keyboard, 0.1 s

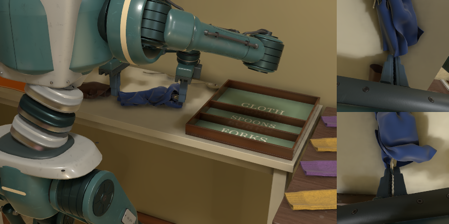R 49 682 1399, -10 99 3, 18 -2 98, 6. L -160 690 1453, -1 100 -1, -43 -1 -90, 2. Base. Camera 719, 0 46 89, 100 -1 0

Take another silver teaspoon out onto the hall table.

R> d4 r1 s1 x6 L> x2
